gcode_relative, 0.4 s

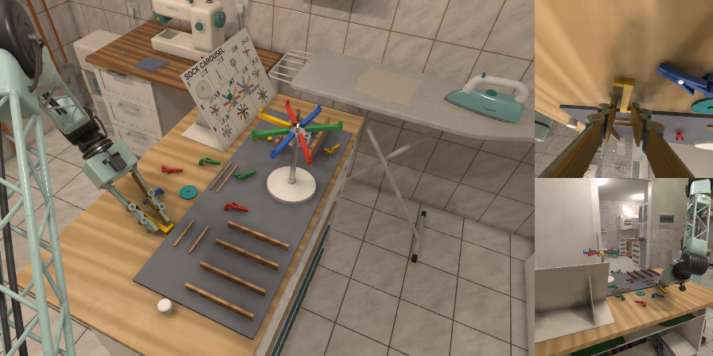R 633 197 870, -29 -71 -64, 93 -37 -1, 29. Base. Camera 70 -247 1726, 68 15 -72, 24 -97 3

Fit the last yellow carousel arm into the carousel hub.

G91 G1 X0.3 Y0.2 Z-0.2 A0.0 B0.0 C0.0 S0.1
